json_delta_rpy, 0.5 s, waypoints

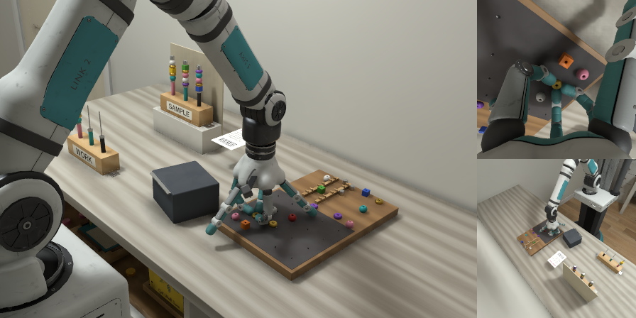R 564 32 23, 0 0 -100, 42 91 0, 15, tips 0 -15 133, 113 -37 129, 9 12 133, -9 12 132, -113 -37 129. Base. Camera -111 -565 622, 64 62 -46, 71 -70 3

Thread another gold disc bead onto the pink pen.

{"arm": {"position": {"x": -1.7, "y": 9.9, "z": 32.6}, "rotation": {"roll": 0.1, "pitch": -0.4, "yaw": -1.5}, "grip": 0.00, "thumb": {"thumb_x": 0.0, "thumb_y": 5.3, "thumb_z": -3.7}, "index": {"index_x": -7.2, "index_y": 2.5, "index_z": 6.1}, "middle": {"middle_x": -3.3, "middle_y": -4.6, "middle_z": -3.2}, "ring": {"ring_x": 2.0, "ring_y": -3.0, "ring_z": -2.0}, "little": {"little_x": 7.9, "little_y": 3.2, "little_z": 7.6}}}
